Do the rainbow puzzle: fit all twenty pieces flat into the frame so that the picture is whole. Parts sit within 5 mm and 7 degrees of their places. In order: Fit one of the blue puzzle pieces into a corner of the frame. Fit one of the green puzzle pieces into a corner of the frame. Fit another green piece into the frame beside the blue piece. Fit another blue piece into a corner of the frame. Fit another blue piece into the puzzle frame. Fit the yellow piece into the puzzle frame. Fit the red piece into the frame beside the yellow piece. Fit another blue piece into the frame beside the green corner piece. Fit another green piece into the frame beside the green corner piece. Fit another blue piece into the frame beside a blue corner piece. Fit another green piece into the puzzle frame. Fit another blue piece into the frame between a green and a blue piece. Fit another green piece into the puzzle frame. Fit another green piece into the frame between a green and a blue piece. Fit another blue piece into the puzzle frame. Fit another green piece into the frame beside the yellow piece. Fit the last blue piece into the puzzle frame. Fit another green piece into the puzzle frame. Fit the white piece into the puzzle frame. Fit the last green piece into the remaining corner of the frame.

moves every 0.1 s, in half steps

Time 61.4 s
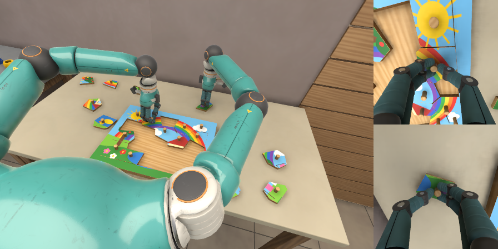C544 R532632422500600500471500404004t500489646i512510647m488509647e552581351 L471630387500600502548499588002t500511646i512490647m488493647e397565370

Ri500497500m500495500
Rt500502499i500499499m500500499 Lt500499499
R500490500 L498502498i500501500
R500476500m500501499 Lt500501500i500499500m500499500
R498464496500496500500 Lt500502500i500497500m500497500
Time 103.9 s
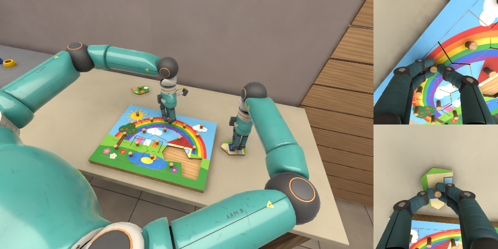C544 R555632358500600500493500400002t500489646i512507647m488510647e554582285 L489630386500600501546501411002t500510645i512490646m488491647e414572396

R500498500i500500499m500500499
R500488500t500501499m500501500 Lt500502500i500498500m500497500
R500476500 L498502502t500509500i500491500m500491500
R498466500500496500500i500499499m500499500 Lt500513500i500488500m500486500
R496460498500492500500i500499500m500498500 L500500502t500513500i500488500m500487500
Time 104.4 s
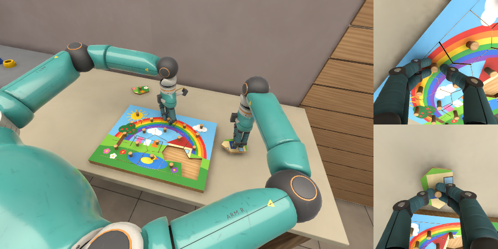C544 R555627358500600500496500400003t500490645i512508646m488512646e554580285 L488630386500600501547501411020t500519645i512482646m488482646e413572396

R488460497500482500500 L500496500t500510500i500490500m500489500
R480466495500470500500 L500490500t500507500i500494500
R469476492500456500500 L500478500t500501500i500499500m500499500
R459486490500444500500 L496470506500496500500
R453494489500436500500 L487470519500490502500t500498500m500502500
